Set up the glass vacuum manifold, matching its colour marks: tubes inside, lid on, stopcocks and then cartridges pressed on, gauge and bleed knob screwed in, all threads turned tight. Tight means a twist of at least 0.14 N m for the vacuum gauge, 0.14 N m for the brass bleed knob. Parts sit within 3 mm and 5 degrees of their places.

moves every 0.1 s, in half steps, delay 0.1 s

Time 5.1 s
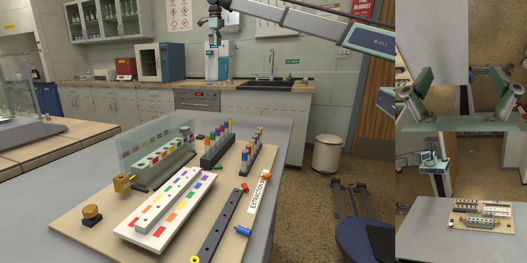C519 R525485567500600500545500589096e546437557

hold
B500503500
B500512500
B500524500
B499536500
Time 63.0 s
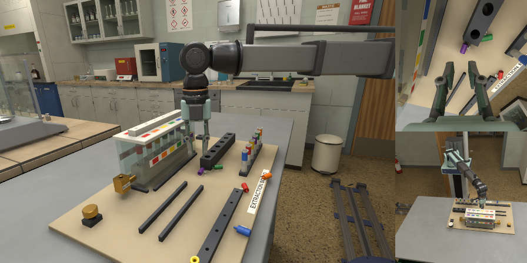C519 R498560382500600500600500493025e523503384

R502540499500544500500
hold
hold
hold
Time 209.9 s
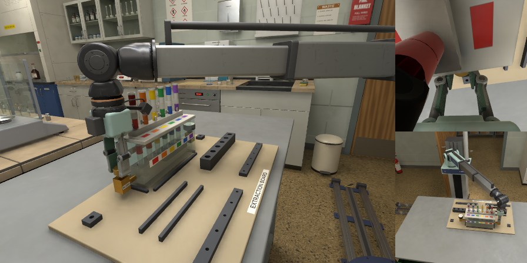C519 R453559359499600500576500435026e477503364

R500506500499566498510
R500506500499536498506
hold
hold
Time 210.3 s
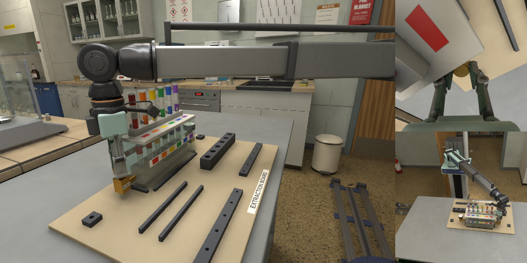C519 R453559359500600500548500412036e477503364

hold
hold
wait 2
R500500500500472500500
R500500500500440500500
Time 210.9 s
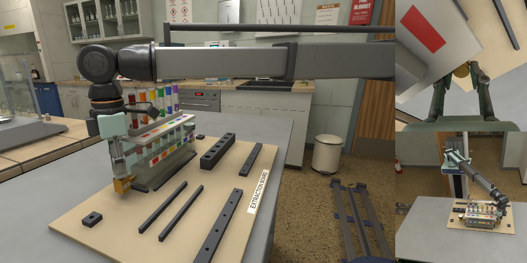C519 R453559359500600500547500412033e477503364

R500500500500402500500
R500500500500376500500
R500500500500360500500
R500500500500352500500
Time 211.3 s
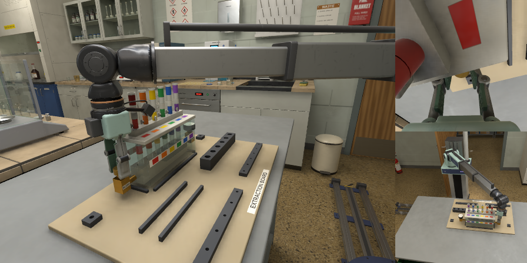C519 R453559359500600500579500438033e477503364

R500500500500348500500
R500500500498348501500
R500500500498348501500
R500500500500348500500
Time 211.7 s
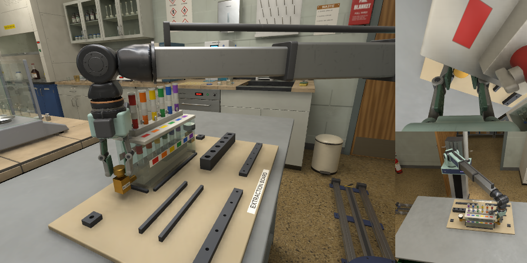C519 R453559359500600500599500513033e477503364

R500500500500348500500
R500500500500348500500
R500500500500348500500
R500500500500348500500
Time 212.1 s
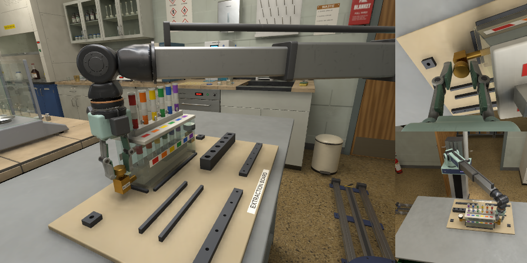C519 R453559359500600500559500581033e477503364

R500500500500348500500
R500500500500352500500
R500500500500372500500
R500500500498400501467
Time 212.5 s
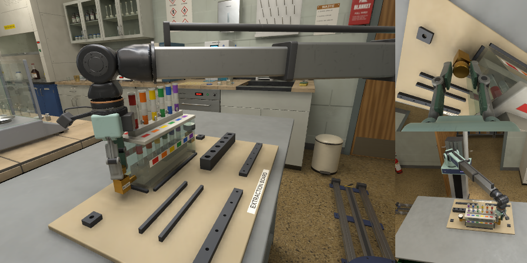C519 R453559359500600500482500598033e477503364

R500500500500436500500
hold
hold
hold
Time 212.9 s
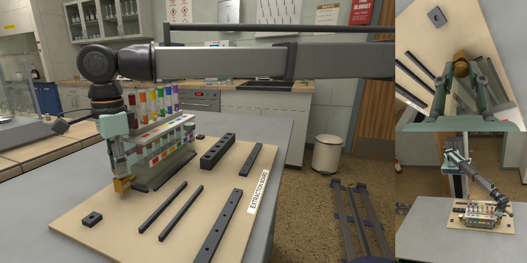C519 R453559359500600500442500581027e477503364

hold
R500502500500506500500
R500502500500532500500
R500502500500566500500
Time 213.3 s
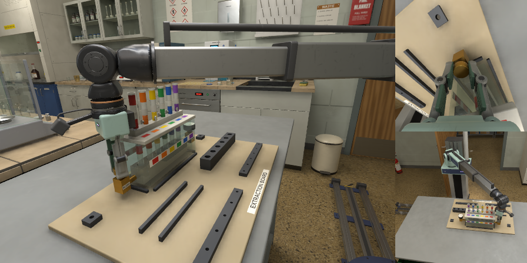C519 R453559359500600500441500581026e477503364

R500502500500604500500
R500502500500634500500
R500502500500650500500
R500502500500660500500
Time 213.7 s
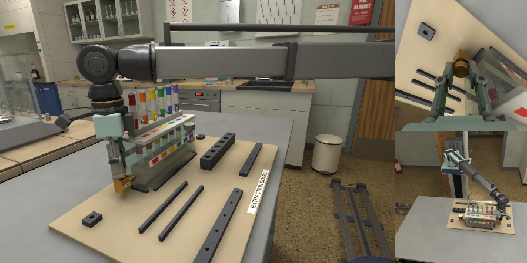C519 R453559359500600500492500600026e477503364

R500502500500662500500
R500502500500664500500
R500502500500664500500
R500502500500664500500
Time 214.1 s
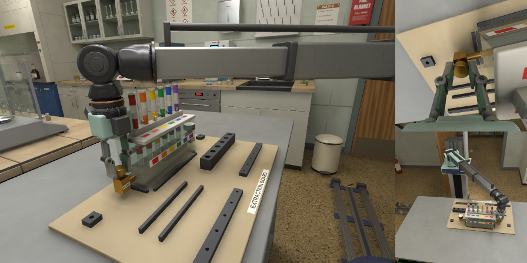C519 R453559360500600500570500571026e477503364

R500502500499664498500
R500502500499664498500
R500502500499666498500
R500502500499662498500
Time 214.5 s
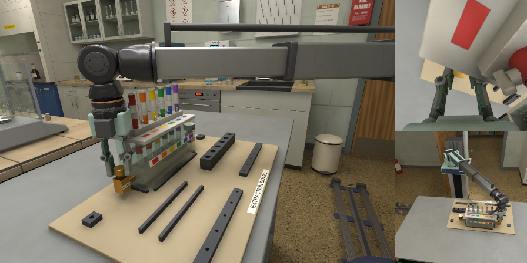C519 R453559360500600500600500491026e477503364

R500502500499650498500
R500502500499632498500
R500502500499598498500
R500502500500564500510
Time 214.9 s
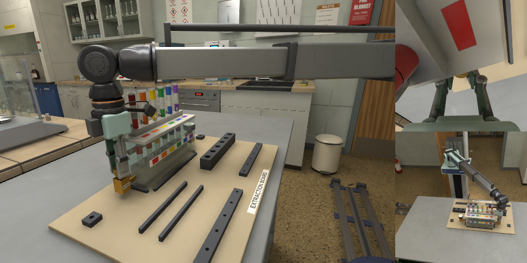C519 R453560360500600500564500423026e477503364

R500502500500534500507
hold
hold
hold
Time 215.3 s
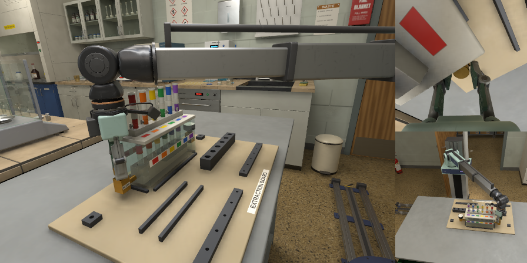C519 R453560360500600500547500412033e477503364

hold
R500498500500472500500
R500498500500440500500
R500500500500402500500
